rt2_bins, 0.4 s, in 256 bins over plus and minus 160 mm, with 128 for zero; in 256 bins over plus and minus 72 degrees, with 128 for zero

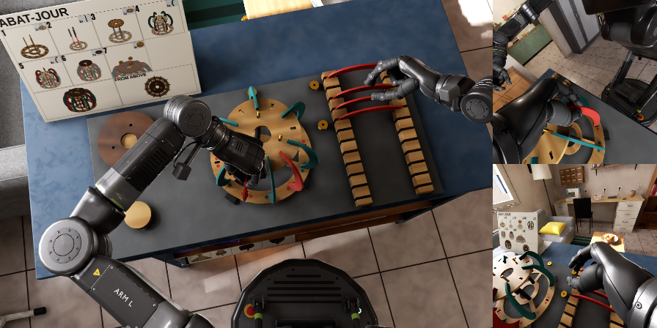R 562 -78 239, -10 69 -71, 97 24 10, 16, tips 15 32 125, 23 62 126, 7 62 125, -10 40 66, -21 39 59. L 375 197 184, -19 -6 -98, 25 96 -11, 0, tips 15 -38 124, 24 -54 125, 5 -53 126, -10 -42 56, -22 -42 51. Base. Camera 138 190 1165, 27 1 -96, 0 -100 -1

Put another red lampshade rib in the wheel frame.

0 128 128 128 128 128 128 214 128 128 128 128 128 128 128 128 128 128 128 128 128 128 128 128 128 126 128 128 128 254 127 128 127 128 128 128 128 128 128 128 127 127 128 128 128 128 128 128
